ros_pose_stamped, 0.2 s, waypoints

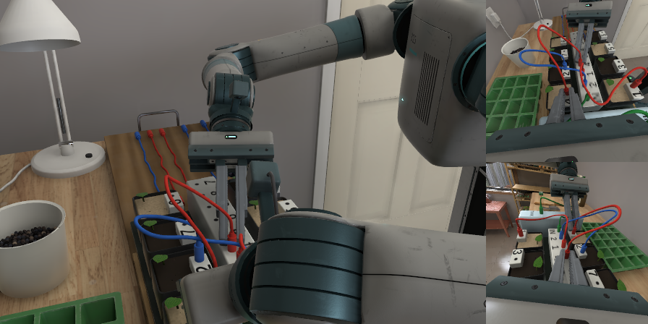R 499 341 129, 1 87 -48, 100 -1 1, 12. L 513 467 134, 25 -67 -70, -94 -34 -1, 12. Base. Camera 499 879 520, -3 -89 -46, -100 3 -1
right_pose: {position: {x: 0.4990, y: 0.3414, z: 0.1290}, orientation: {x: -0.610, y: -0.608, z: -0.362, w: 0.355}}
right_gripper: {position: 0.0116}
left_pose: {position: {x: 0.5133, y: 0.4669, z: 0.1343}, orientation: {x: 0.752, y: -0.532, z: 0.321, w: 0.221}}
left_gripper: {position: 0.0115}
base: {forward: 0.0000, left: 0.0000, turn_left: 0.000}

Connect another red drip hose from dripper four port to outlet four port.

right_pose: {position: {x: 0.4991, y: 0.3425, z: 0.1212}, orientation: {x: -0.614, y: -0.611, z: -0.355, w: 0.352}}
right_gripper: {position: 0.0000}
left_pose: {position: {x: 0.5133, y: 0.4659, z: 0.1251}, orientation: {x: 0.754, y: -0.533, z: 0.313, w: 0.221}}
left_gripper: {position: 0.0000}
base: {forward: 0.0001, left: -0.0002, turn_left: 0.000}
